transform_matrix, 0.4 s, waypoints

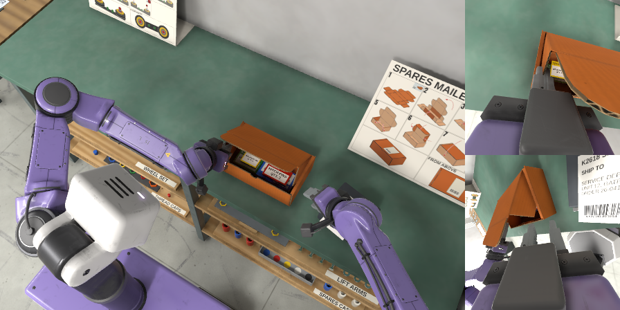R 492 -177 153, 35 54 -77, -18 -76 -62, 28. L 529 110 102, 74 0 -67, 3 -100 4, 2. Base. Camera 37 -247 1131, 41 28 -87, 52 -85 -3
right matrix: 0.918 -0.181 0.352 0.492 -0.356 -0.764 0.537 -0.177 0.172 -0.619 -0.767 0.153; gripper: 0.028
left matrix: 0.671 0.031 0.741 0.529 0.048 -0.999 -0.002 0.110 0.740 0.037 -0.671 0.102; gripper: 0.002
base: 0.000 0.000 0.000

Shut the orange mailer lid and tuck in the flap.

right matrix: 0.820 -0.571 0.035 0.505 -0.160 -0.170 0.972 -0.149 -0.550 -0.803 -0.231 0.193; gripper: 0.034
left matrix: 0.670 0.030 0.742 0.529 0.047 -0.999 -0.003 0.110 0.741 0.037 -0.670 0.102; gripper: 0.000
